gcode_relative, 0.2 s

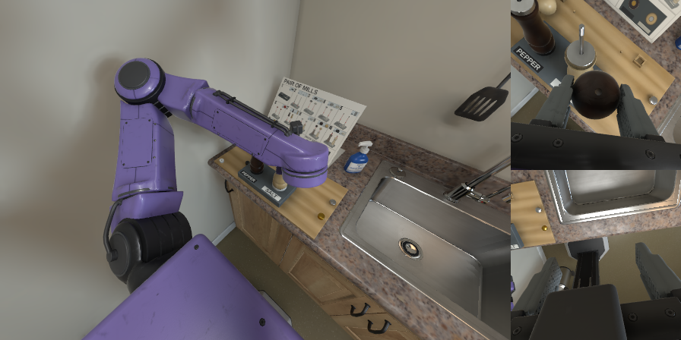R 553 -200 486, 0 0 -100, 0 -100 0, 94. L 440 190 223, 55 32 -77, 51 -86 1, 53. Base. Head 41 49. Camera 109 51 603, 50 43 -75, 66 -75 0

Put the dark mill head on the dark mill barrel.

T2 G91 G1 X-1.8 Y33.6 Z28.8 A0.0 B0.0 C0.0 S43.2
